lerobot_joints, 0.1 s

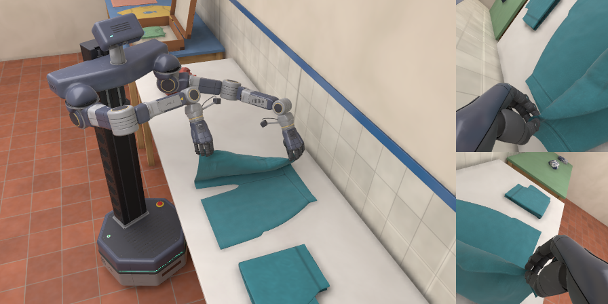R joints -5 109 -96 82 76 -93 114, 478 95 228, 0 16 -99, 90 -43 -7, 0, tips 15 44 122, 20 57 125, 4 56 124, -13 52 122, -28 54 109. L joints 49 77 -70 46 79 -63 -40, 655 438 106, 2 19 -98, -89 44 7, 0, tips 17 -43 122, 22 -57 125, 4 -55 124, -12 -51 122, -28 -53 110. Torso joints 541. Base. Camera 1429 -767 1226, -55 56 -62, 71 71 1
{"right_j1.pos": -5.4, "right_j2.pos": 109.1, "right_j3.pos": -95.9, "right_j4.pos": 81.8, "right_j5.pos": 76.3, "right_j6.pos": -93.1, "right_j7.pos": 114.4, "right_grip.pos": 0, "right_thumb_x.pos": 15.2, "right_thumb_y.pos": 43.9, "right_thumb_z.pos": 121.6, "right_index_x.pos": 20.5, "right_index_y.pos": 57.0, "right_index_z.pos": 124.7, "right_middle_x.pos": 4.4, "right_middle_y.pos": 55.9, "right_middle_z.pos": 124.2, "right_ring_x.pos": -12.6, "right_ring_y.pos": 52.5, "right_ring_z.pos": 121.6, "right_little_x.pos": -27.9, "right_little_y.pos": 53.9, "right_little_z.pos": 109.3, "left_j1.pos": 49.3, "left_j2.pos": 77.4, "left_j3.pos": -70.0, "left_j4.pos": 45.5, "left_j5.pos": 78.9, "left_j6.pos": -62.5, "left_j7.pos": -39.6, "left_grip.pos": 0, "left_thumb_x.pos": 17.0, "left_thumb_y.pos": -43.3, "left_thumb_z.pos": 122.0, "left_index_x.pos": 22.1, "left_index_y.pos": -57.5, "left_index_z.pos": 125.4, "left_middle_x.pos": 3.8, "left_middle_y.pos": -54.6, "left_middle_z.pos": 124.1, "left_ring_x.pos": -12.2, "left_ring_y.pos": -51.4, "left_ring_z.pos": 121.8, "left_little_x.pos": -27.9, "left_little_y.pos": -53.4, "left_little_z.pos": 109.6, "t1.pos": 540.8, "forward.pos": 0.0, "left.pos": 0.0, "turn_left.pos": 0.0}

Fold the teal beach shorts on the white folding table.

{"right_j1.pos": -5.4, "right_j2.pos": 109.1, "right_j3.pos": -95.8, "right_j4.pos": 81.9, "right_j5.pos": 76.3, "right_j6.pos": -93.2, "right_j7.pos": 114.4, "right_grip.pos": 0, "right_thumb_x.pos": 17.3, "right_thumb_y.pos": 56.1, "right_thumb_z.pos": 116.4, "right_index_x.pos": 19.9, "right_index_y.pos": 46.4, "right_index_z.pos": 120.6, "right_middle_x.pos": 4.6, "right_middle_y.pos": 51.9, "right_middle_z.pos": 122.4, "right_ring_x.pos": -12.6, "right_ring_y.pos": 52.6, "right_ring_z.pos": 121.6, "right_little_x.pos": -27.8, "right_little_y.pos": 54.6, "right_little_z.pos": 109.3, "left_j1.pos": 49.3, "left_j2.pos": 77.4, "left_j3.pos": -70.0, "left_j4.pos": 45.6, "left_j5.pos": 78.9, "left_j6.pos": -62.5, "left_j7.pos": -39.6, "left_grip.pos": 0, "left_thumb_x.pos": 17.8, "left_thumb_y.pos": -57.3, "left_thumb_z.pos": 115.9, "left_index_x.pos": 20.6, "left_index_y.pos": -45.0, "left_index_z.pos": 120.5, "left_middle_x.pos": 4.0, "left_middle_y.pos": -51.7, "left_middle_z.pos": 122.7, "left_ring_x.pos": -12.2, "left_ring_y.pos": -51.3, "left_ring_z.pos": 121.8, "left_little_x.pos": -27.8, "left_little_y.pos": -53.4, "left_little_z.pos": 109.6, "t1.pos": 540.9, "forward.pos": 0.0, "left.pos": 0.1, "turn_left.pos": 0.0}
